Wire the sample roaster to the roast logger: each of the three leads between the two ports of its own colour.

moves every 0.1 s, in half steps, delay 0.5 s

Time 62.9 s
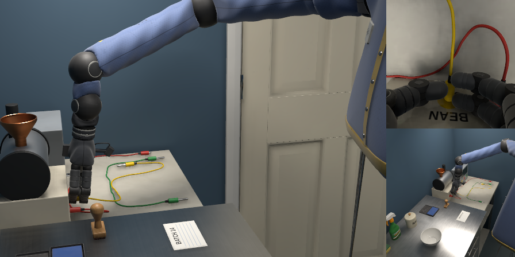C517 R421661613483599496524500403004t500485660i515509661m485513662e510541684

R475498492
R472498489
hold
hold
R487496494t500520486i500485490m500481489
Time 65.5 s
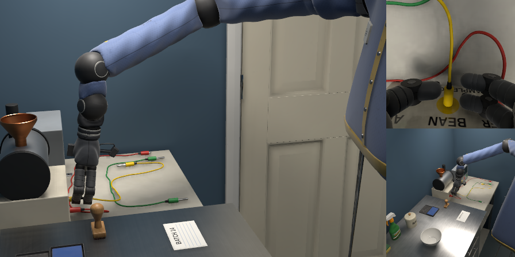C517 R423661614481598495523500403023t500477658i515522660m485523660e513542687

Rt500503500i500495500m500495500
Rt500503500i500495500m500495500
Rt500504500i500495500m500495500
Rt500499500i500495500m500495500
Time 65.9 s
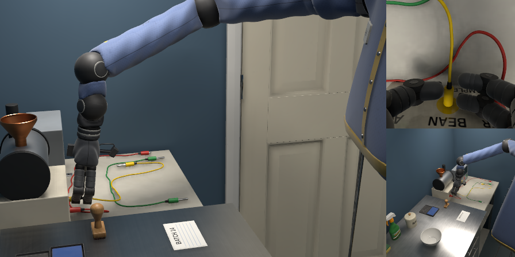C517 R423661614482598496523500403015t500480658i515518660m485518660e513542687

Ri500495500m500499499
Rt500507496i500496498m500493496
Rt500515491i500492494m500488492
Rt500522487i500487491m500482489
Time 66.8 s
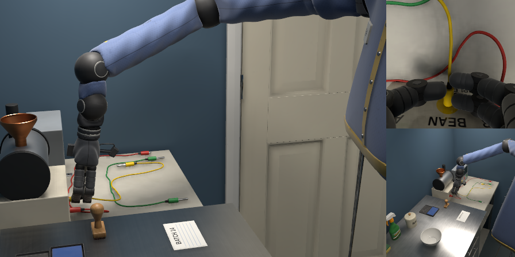C517 R423661614482598496523500403004t500484658i515508660m485512661e513542687

hold
R498498496
R494498495
R491498495
R490498494
R487498494
R485498492
R483498493
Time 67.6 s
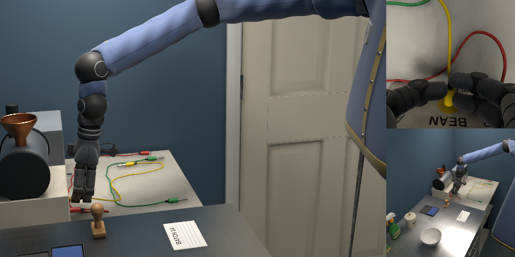C517 R423661614481598496523500403003t500485659i515507660m485513661e513542687

R480498493
R478498491e485498484
R477498490e485498484
Re488496489
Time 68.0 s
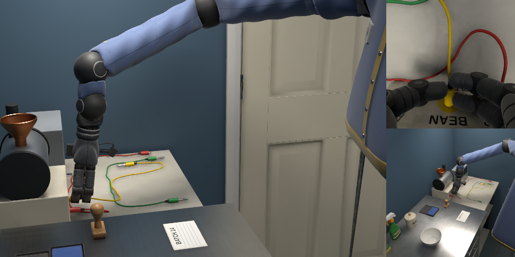C517 R422661614482598496523500403003t500485659i515507660m485513661e513542687

R500498497500500500500
hold
hold
hold
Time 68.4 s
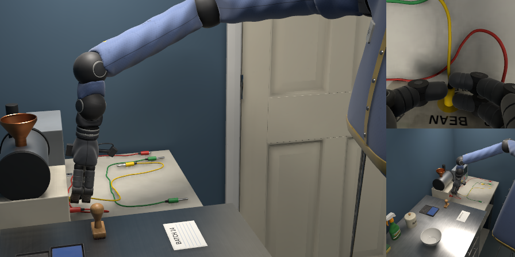C517 R422661614482598496523500403003t500485659i515507660m485513661e512542686

hold
hold
R498498493
R502498494
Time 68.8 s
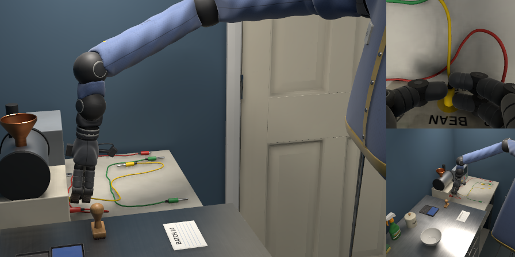C517 R422661614482598496523500403003t500485659i515507660m485513661e512541686

R507498495
R504498496
hold
hold
R501498496t500519487i500488491m500482489
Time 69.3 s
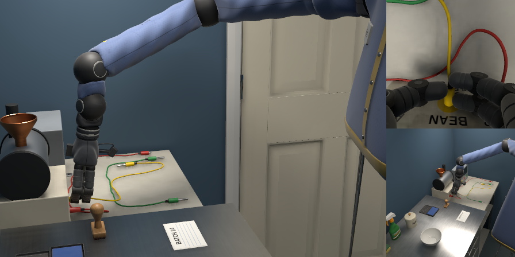C517 R422661614482598496523500403003t500485659i515507660m485513661e512541686

R500498494t500508494i500499496m500493494
Rt500496499i500512499m500505498
R500498494500500500500t500491501i500515500m500510499
Rt500489502i500516501m500511500
Rt500492500i500508501m500507500
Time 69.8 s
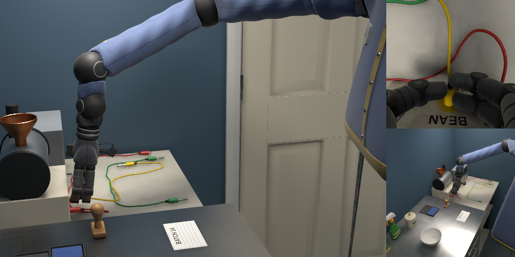C517 R422661614482598496523500403003t500485659i515507660m485513662e513541687

Rt500498499
R504494501
R514484502
R527472506501496501500
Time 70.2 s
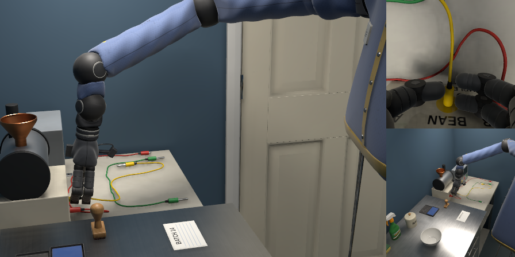C517 R422661613482598496523500403017t500479659i515518659m485519660e512541686

R543464509506474502500
R556464510513450506500
R562470512521430513500e538468539
R562476512527420518500
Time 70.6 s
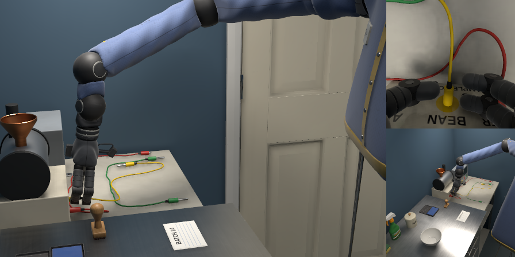C517 R422661613482598496523500403026t500475658i515523660m485523660e512541686

R560480511532416521500
R557484511537416519500
R554488511539416516500
R552490511540416512500e534486525
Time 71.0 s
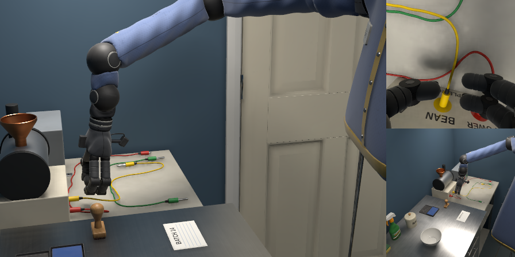C517 R432655616479598497545507411026t500475658i515523660m485523660e518537692

R550492510541416505500e524478518
R549492509539416495500
R547492510539416484500
R546494512535418475500
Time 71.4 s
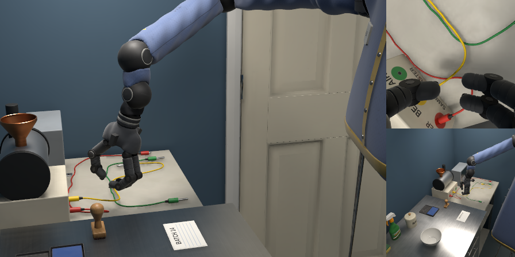C517 R442651618466594503581531450026t500475658i515523660m485523660e526532700

R542494510529418467500
R543494512522416460500e490468494
R543496512516418455500
R545498513510418453500
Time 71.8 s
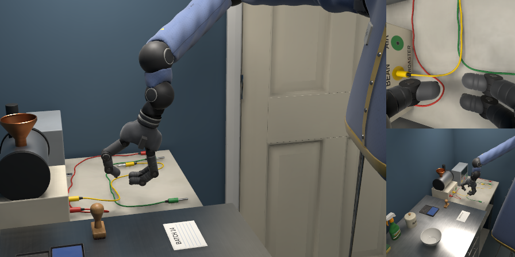C517 R453650622460591507590537525026t500475658i515523660m485523660e531527704

R546498512503418452500
R549500511499420453500e473486482
R549504511495430461500e476492482
R546506512493440469500e484498485
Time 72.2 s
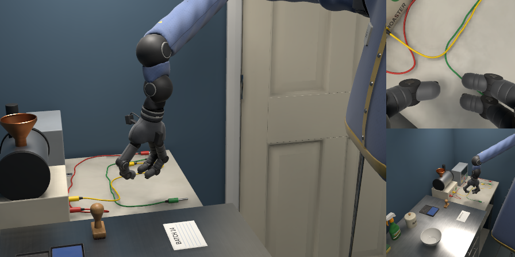C517 R462650624475597507568512572026t500475658i515523660m485523660e531522704

R540510509493454478500e491502495
R532506507495468488500
R519504503498484493500
hold
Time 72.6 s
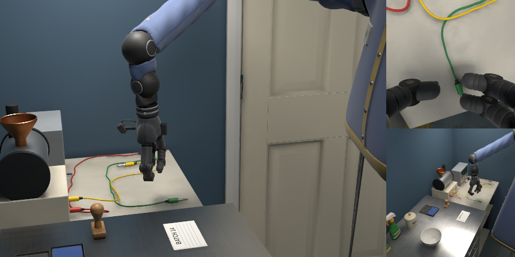C517 R473650627507600504509495599026t500475658i515523660m485523660e526518701

hold
R503496497500500500500
hold
R501504499
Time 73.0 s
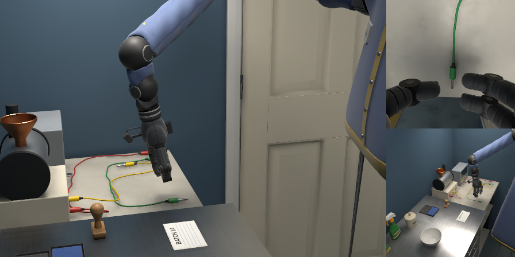C517 R481652629519598504479500598026t500475658i515523660m485523660e524517699

R503518500
R506536502
R509554505
R510564506
R509564505
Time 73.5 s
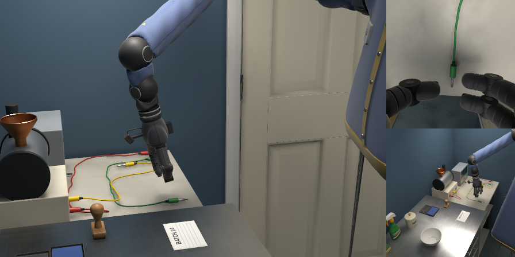C517 R481652629520598504478500598026t500475658i515523660m485523660e524518699

R506552502
R504536498e493516493
R503520497500500503500e496506496
Re500504500
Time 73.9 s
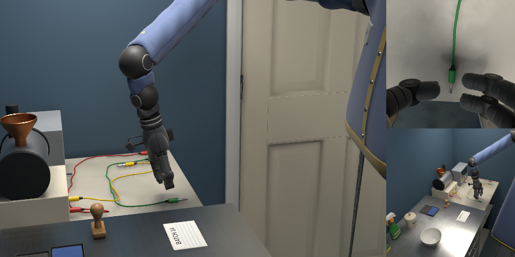C517 R482660630520598504478500598026t500475658i515523660m485523660e523522698

hold
Ri500500502
hold
R503498500t500506501i500497502m500496501
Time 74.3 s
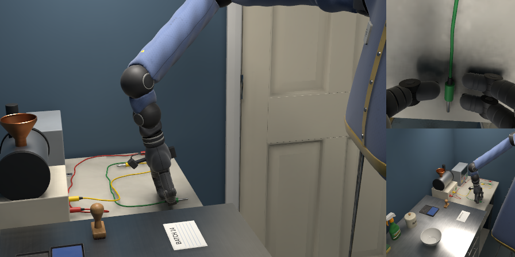C517 R483672631520598504478500598026t500475658i515523660m485523660e522528697

R503496500t500505500i500496501
Rt500504500i500496501m500495500
Rt500503500i500496501m500495500
Ri500496501m500495500
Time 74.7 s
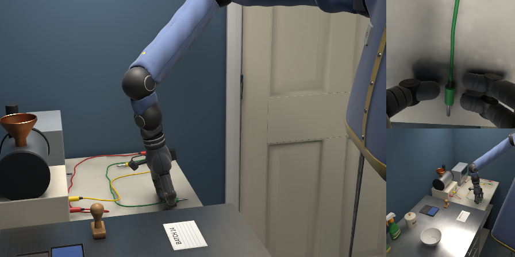C517 R483673631519598504478500598025t500475658i515523659m485523660e522528697

Rt500503500i500496501m500495500
Rt500504500i500495501m500495500
Rt500504500i500495500m500495500
Rt500501500i500495500m500495500
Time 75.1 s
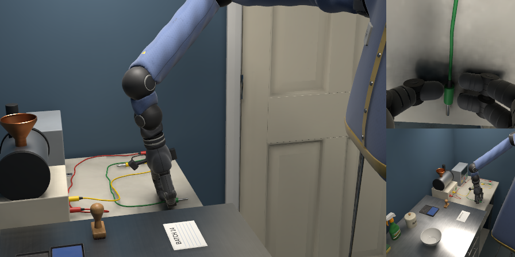C517 R483672632519598504478500598017t500480659i515519659m485520660e522527697

Rt500498499i500495500m500500499
Rt500503498i500498499m500496498
Rt500509496i500495497m500493496
Rt500508497i500497498m500494497
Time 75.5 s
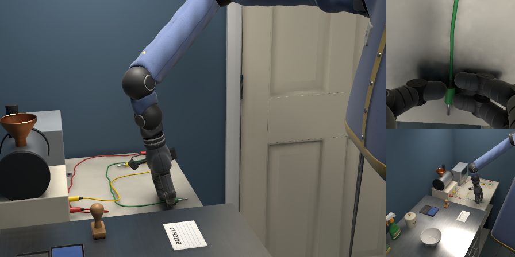C517 R483672632519598504478500598007t500484659i515513660m485513661e522527697

Rt500508496i500496497m500493496
Rt500508496i500495497m500492496
Rt500509495
Ri500495497m500491496
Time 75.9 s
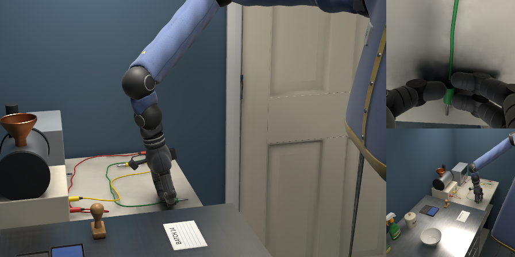C517 R483672632519598504478500598005t500483658i515510660m485512660e522527697

hold
R503494500
R503486500t500510494i500494497m500490495
R501472499501504501500
R498454496502512504500t500511493i500493496m500489494
R493442496506530511500
R484436499510552522500t500512493i500492496m500488494
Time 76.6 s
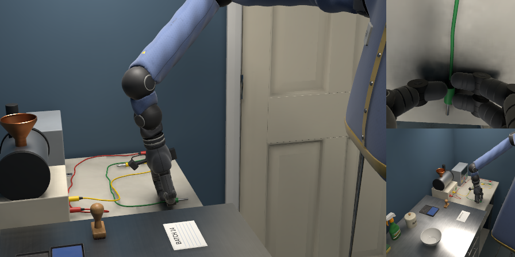C517 R483672632519598504478500598004t500484659i515509659m485513661e522527697

R475442501510568531500
R469452502508574539500t500513492i500491495m500487493
R463460499504578544500e543496530
R460468499498580547500t500515491m500486492e543502527
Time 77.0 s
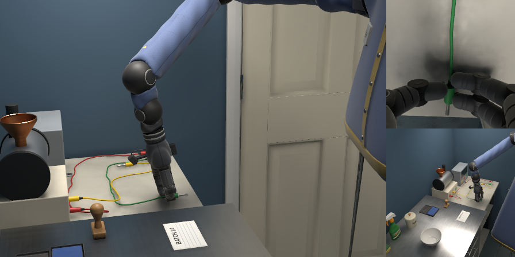C517 R483667632518598504482499598004t500484659i515509659m485513661e524525699

R457476500491580546500e541508526
R459484501486580543500i500490494m500485492
R458490502481580539500t500516490i500489494
R456494501475580534500
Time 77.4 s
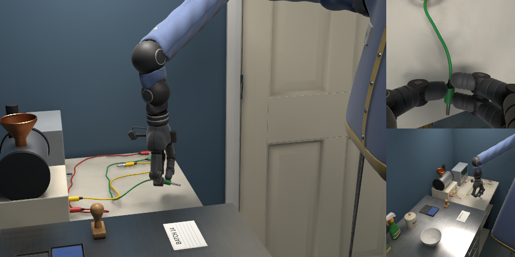C517 R478657632503600506520494598004t500484659i515509659m485513661e532522705

R452496500468582527500t500517489i500488493m500484491
R452498500464582519500e507518504
R451502501461582511500e499514499
R448504502459580501500t500518488i500487492m500482490e490510494
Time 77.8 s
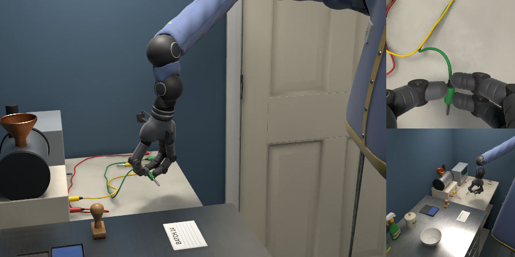C517 R468651633475597509570511570004t500485659i515509659m485513661e539523710

R446508500458580492500e479514487
R445508499461582487500t500519487i500486492e468516479
R446512500464580484500e463514475
R442518499468582482500t500520486i500485491m500481488
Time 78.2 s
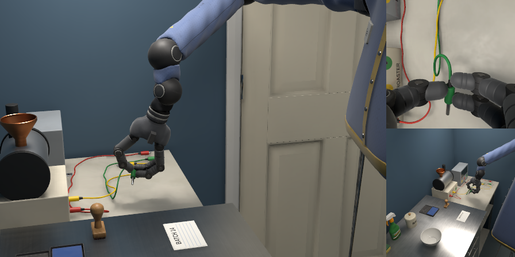C517 R457650634460591510592539507004t500485659i515509660m485513662e542528711

R443522498472576483500
R449524494477566487500
R459526495484552491500t500522485i500484490m500480488
R468524493491534498500
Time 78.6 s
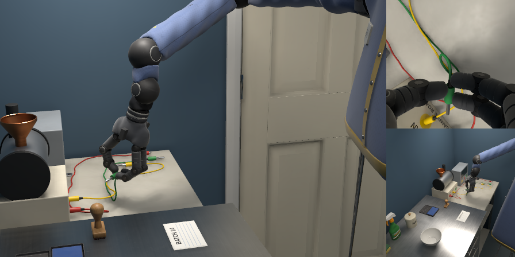C517 R445652634468595504578528445004t500485659i515509660m485513662e537530708

R480516495497518500500
R493506496
hold
hold
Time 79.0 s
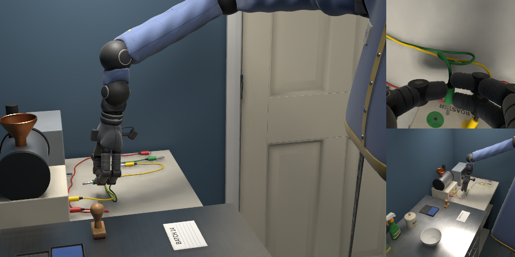C517 R433658634480598497538505408004t500485659i515509660m485513662e528535701

hold
hold
hold
R503496500
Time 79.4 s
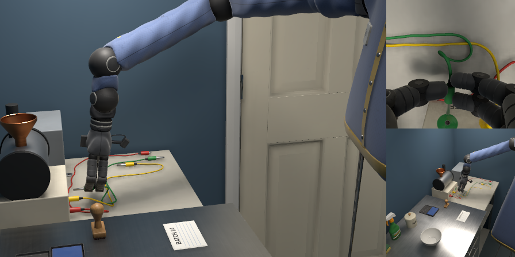C517 R428662633482598496523500403003t500485660i515509660m485513662e524538698

hold
hold
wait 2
R497496497499500501500
R494496498
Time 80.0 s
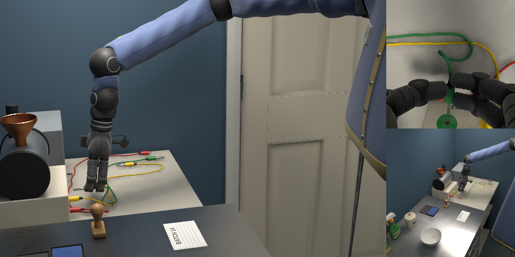C517 R429662633482598496523500403003t500485660i515509660m485513662e524538698

R493496496500500503500
R494494495
R494494495e497498497
R493496496e496498496
R493496496e494500495
R493498496e494502495
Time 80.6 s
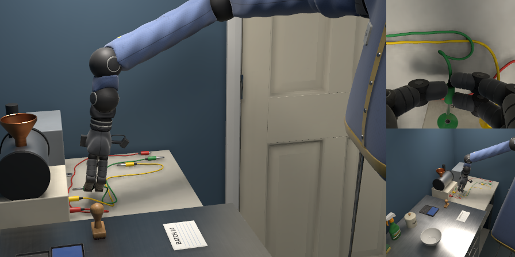C517 R428662633481598495523500403003t500485660i515509660m485513662e525538698

R493496496
R493498496
R494496495
R493496496
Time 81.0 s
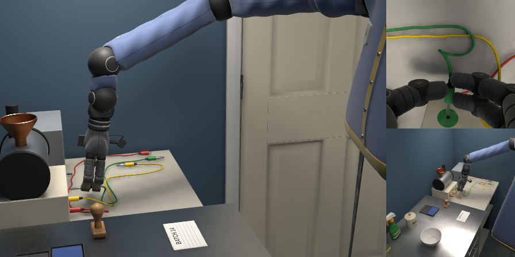C517 R426661633480598495523500403003t500485660i515509660m485513662e524538697

R493498496
R493498496
R493498496
R494498498
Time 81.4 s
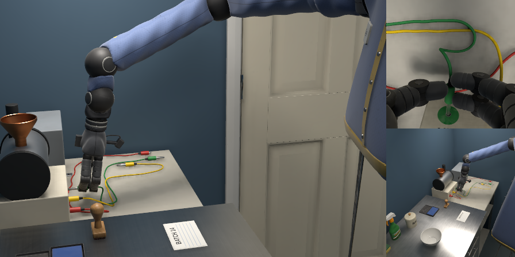C517 R424661632480598495523500403003t500485660i515509660m485513662e522537696

hold
R501498499
hold
hold
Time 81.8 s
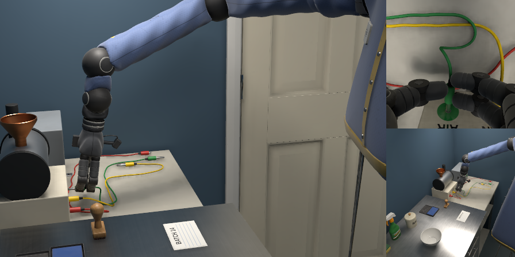C517 R422661632480598495523500403003t500485660i515509660m485513662e521538695

hold
hold
R501496499500500500500
R499496499
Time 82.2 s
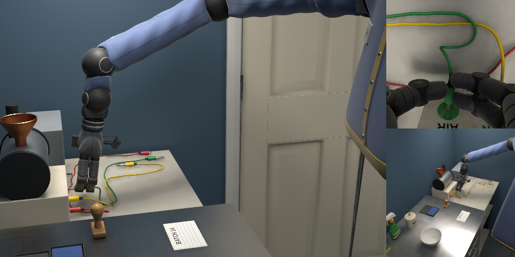C517 R422661632480598495523500403003t500485660i515509660m485513662e521538695

R494498498
R487498496
R483498495
R481498494
R481498494
R477498493
R474496493500502503500
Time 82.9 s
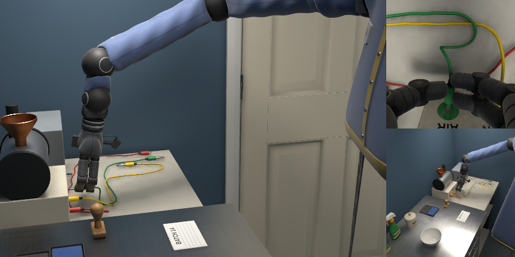C517 R422661632480598495523500403003t500485660i515509660m485513662e521538695

R470498492
R471498493
R474498493
R478498494
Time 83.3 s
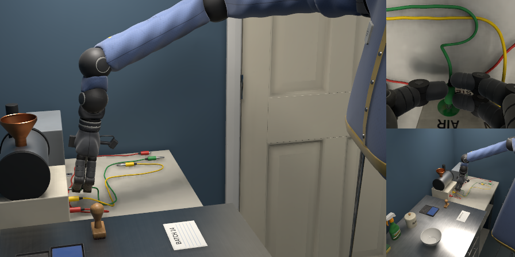C517 R420661631480598495524500403003t500485660i515509660m485513662e519538693

hold
hold
R493498499
R504498501
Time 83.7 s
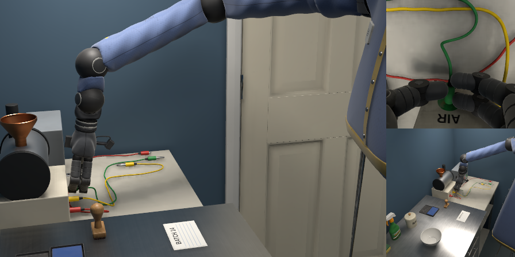C517 R417661631480598495523500403003t500485660i515509660m485513662e517539692

R507498501
R503498500
hold
hold
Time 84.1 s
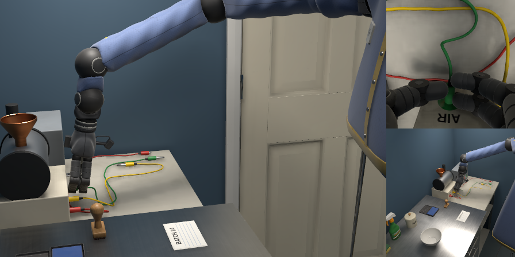C517 R417661631480598495523500403003t500485659i515509660m485513662e517539691

R500498497t500519487i500486492m500481489
Rt500508493i500497496m500492493
Rt500495499i500509499m500505497
Rt500490499i500514500m500510498
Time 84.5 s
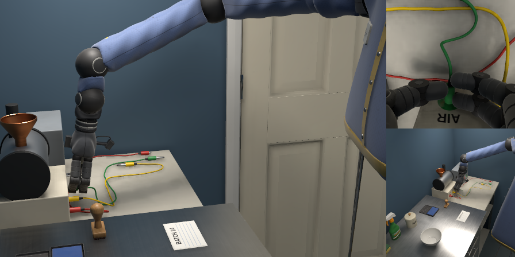C517 R417661631479598495523500403003t500485660i515509660m485513662e518539693

Rt500489501i500515502m500511499
Ri500508502m500507501
Rt500498500
R503494500m500499500
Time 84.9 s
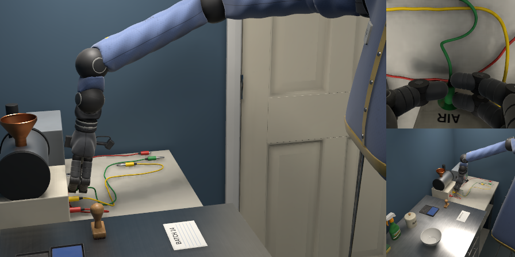C517 R417661631479598495523500403004t500485660i515509660m485513662e518539692

R510486504t500501500i500499500m500499500
R522474511
R536466529501498501500
R544464547504498504500e546478541
